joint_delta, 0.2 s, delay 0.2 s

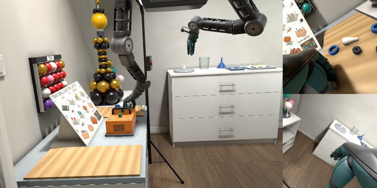R joints 5 43 -47 134 0 -83 61, 370 -139 394, 0 0 -100, 100 -1 0, 96, tips 15 -12 123, 21 106 124, 4 106 125, -13 107 122. L joints -9 10 -27 61 -22 -77 144, 226 299 26, 0 1 -100, 28 -96 -1, 17, tips 15 -28 124, 24 -59 126, 6 -62 126, -10 -41 64. Torso joints 645. Base. Camera -1239 100 476, 97 7 -22, 6 -100 -6

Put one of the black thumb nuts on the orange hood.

L483509504544502477489485t500492498i499504499m500504498r500500496 B500500500
